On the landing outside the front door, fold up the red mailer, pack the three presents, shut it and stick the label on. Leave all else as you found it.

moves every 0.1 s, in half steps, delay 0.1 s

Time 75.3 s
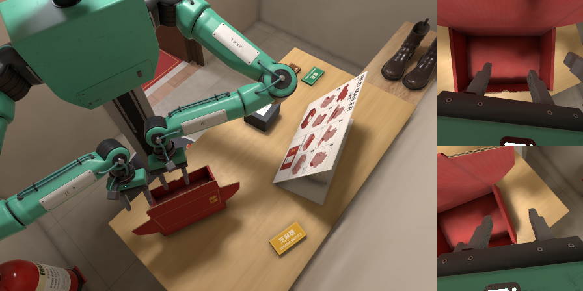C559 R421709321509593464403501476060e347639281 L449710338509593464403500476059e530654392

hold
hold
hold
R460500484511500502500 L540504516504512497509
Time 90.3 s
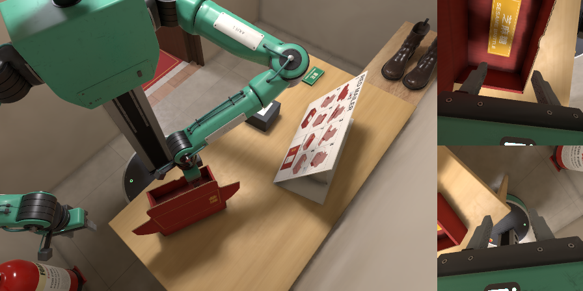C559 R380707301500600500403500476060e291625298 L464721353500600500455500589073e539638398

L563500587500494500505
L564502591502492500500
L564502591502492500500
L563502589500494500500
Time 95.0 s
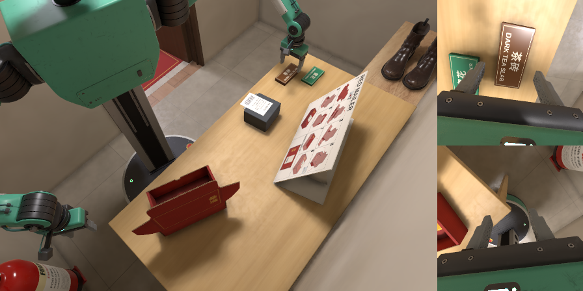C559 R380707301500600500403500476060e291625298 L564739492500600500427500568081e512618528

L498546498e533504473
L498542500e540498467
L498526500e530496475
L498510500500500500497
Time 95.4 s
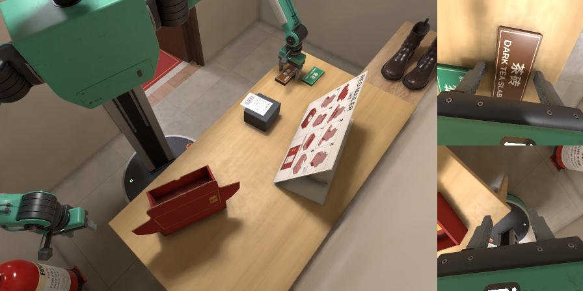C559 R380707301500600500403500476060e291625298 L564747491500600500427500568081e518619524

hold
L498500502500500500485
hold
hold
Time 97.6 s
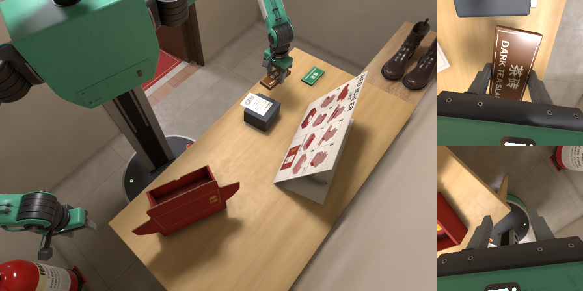C559 R380707301500600500403500476060e291625298 L539723458500600500433500575057e513612527

L434502409500506500500e557520458
L434500409500506500500e564524444
L434500408500508500500e571524436
L432500408500508500500
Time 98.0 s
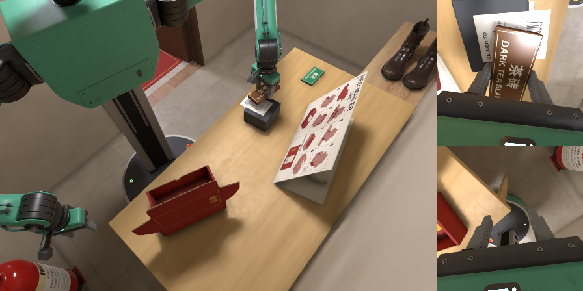C559 R380707301500600500403500476060e291625298 L528723441500600500436500577057e523616520

L432500410498506500500
L432500410498506500500
L434500409500508502500
L434500408500508502500
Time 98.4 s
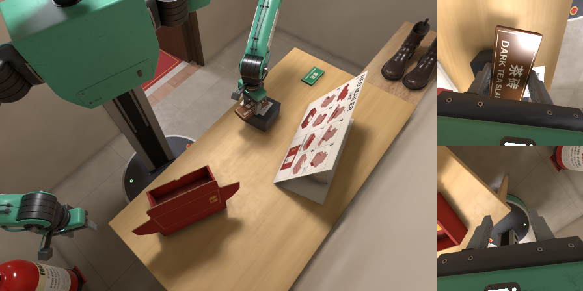C559 R380707301500600500403500476060e291625298 L514723422500600500440500580057e538621501

L434500408500506500500e559528363
L432500410498506500500e548524357
L432498410498506500500
L432498410500508500500
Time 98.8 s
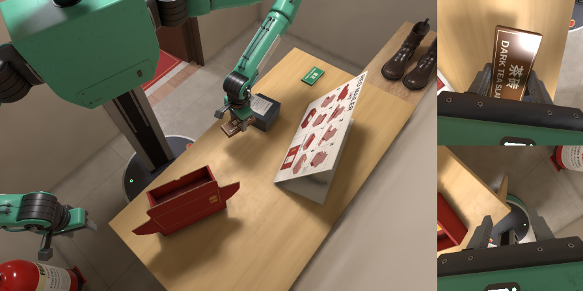C559 R380707301500600500403500476060e291625298 L498723401500600500445500583057e552628465

L432500410500508500500
L434500409498506500500
L433500412498506500500
L433500412498506500500e478520366
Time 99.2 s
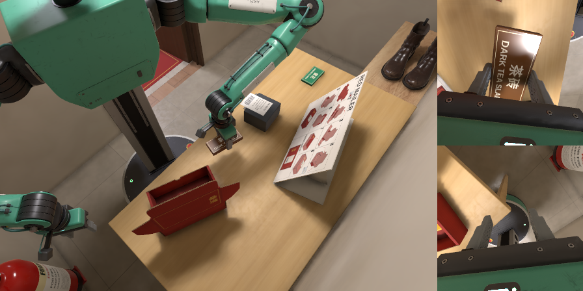C559 R380707301500600500403500476060e291625298 L485723382500600500449500586057e552635435

L434500409500506500500
L434498408500508500500
L432500410500508500500
L433500412498506500500
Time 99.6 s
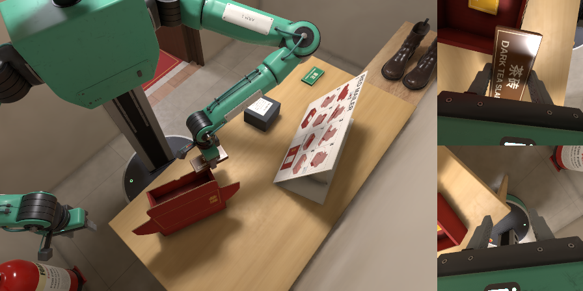C559 R380707301500600500403500476060e291625298 L471723362501600501453500588057e544639409

L435498411498506502500e449510402
L435498411498506502500e444506406
L434498409498506500500e438506409
L438500417498506500500
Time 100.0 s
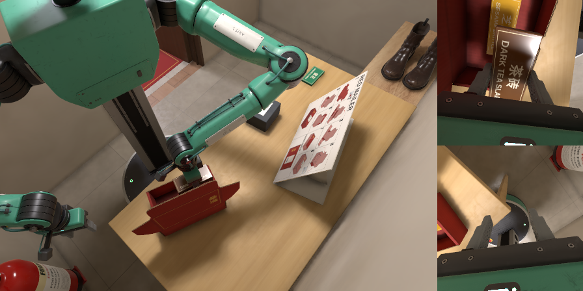C559 R380707301500600500403500476060e291625298 L459723346500600500457500590057e536640394

L461500449
L486500482500502500500
hold
hold
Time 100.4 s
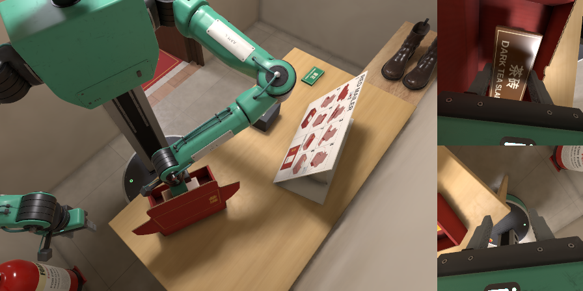C559 R380707301500600500403500476060e291625298 L452723336500600500459500591057e527642383

hold
hold
L501500504
hold
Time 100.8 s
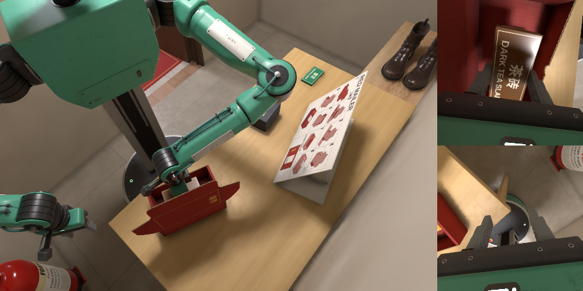C559 R380707301500600500403500476060e291625298 L452723336500600500459500591057e527642383

L501500504
hold
hold
L500532502
L500562500
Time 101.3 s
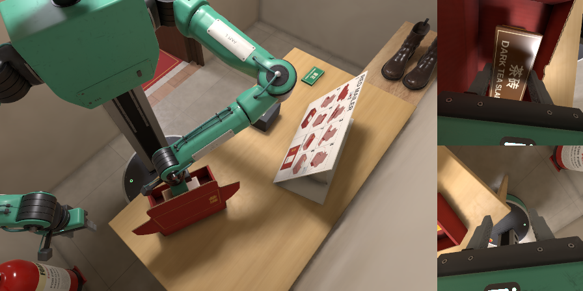C559 R380707301500600500403500476060e291625298 L452723336500600500459500591057e528642383

L500578500
L500572500
L500558502
L500542502e492518500
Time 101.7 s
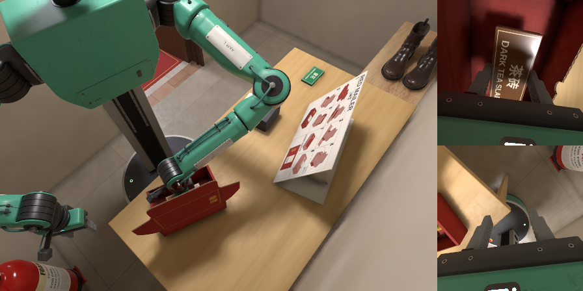C559 R380707301500600500403500476060e291625298 L452740336500600501459499591057e524652384

L500526500e493510497
L498520502e496508499
L498512502
L500504502
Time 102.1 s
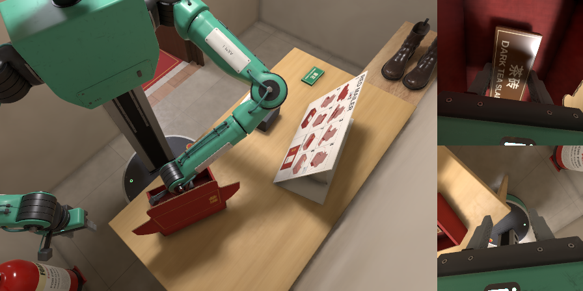C559 R380707301500600500403500476060e291625298 L452744336500600500459500591057e523653383

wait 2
L500500502
L500504502
L500508502
L500500502
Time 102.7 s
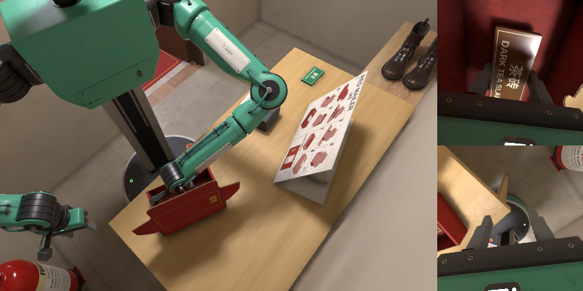C559 R380707301500600500403500476060e291625298 L452744336499600500459500591057e523653384

hold
hold
hold
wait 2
L498500502498498500510
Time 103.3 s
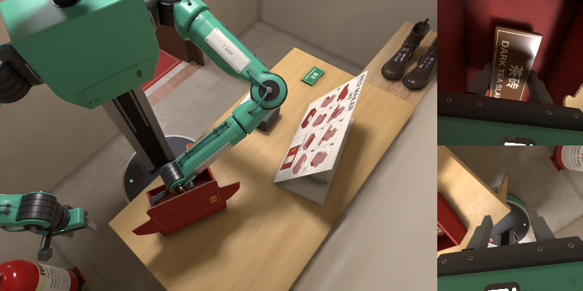C559 R380707301500600500403500476060e291625298 L452744336500600500459500591057e523653383

L498500502498498500514
hold
L500492502
L500456502
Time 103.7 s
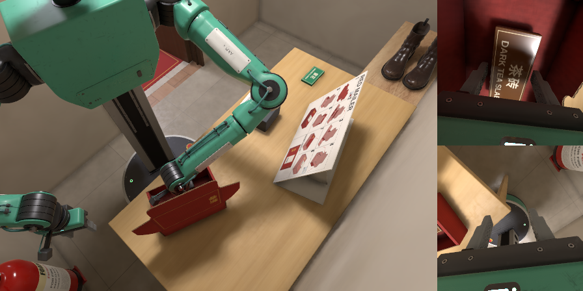C559 R380707301500600500403500476060e291625298 L452744336500600500458500591071e523654384

L500416502
L501394504
L501398504e517440494
L500436502
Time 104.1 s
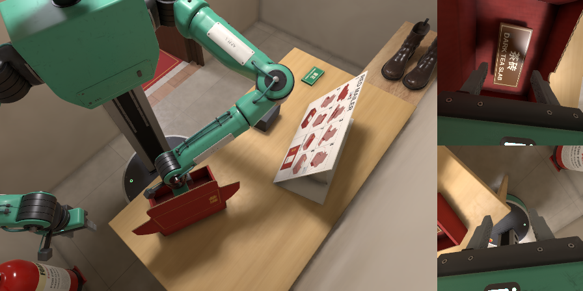C559 R380707301500600500403500476060e291625298 L452724336500600499458501591071e528643383

L500478502
hold
hold
L530502535500498500503
